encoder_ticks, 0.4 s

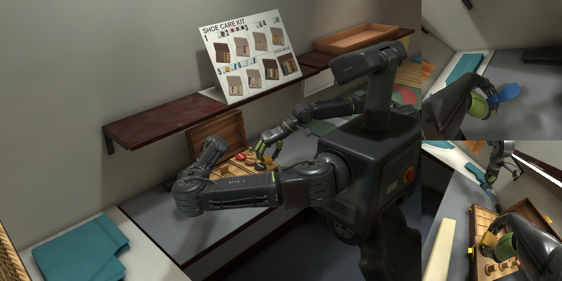R joints 72 50 -82 112 77 -39 -3, 468 -68 111, 15 18 -97, 42 88 23, 31, tips 15 23 124, 24 69 125, 6 69 125, -10 43 56, -22 42 51. L joints 77 46 -86 104 45 -99 108, 522 274 87, 1 0 -100, -60 -80 0, 19, tips 14 -30 124, 24 -64 125, 5 -64 126, -10 -43 56, -22 -42 51. Torso joints 392. Base. Camera -416 883 913, 70 -53 -48, -64 -77 -6
2872,2617,1117,3327,2920,1604,2015,31,15,23,124,24,69,125,6,69,125,-10,43,56,-22,42,51,2929,2575,1070,3226,2561,919,3280,19,14,-30,124,24,-64,125,5,-64,126,-10,-43,56,-22,-42,51,392,0,0,2048

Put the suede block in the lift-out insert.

2878,2607,1108,3307,2954,1627,1971,16,16,32,123,24,64,124,6,64,124,-10,43,56,-21,42,51,2929,2575,1071,3227,2561,919,3280,4,15,-44,120,23,-57,123,5,-57,123,-10,-43,56,-22,-42,50,392,0,0,2048
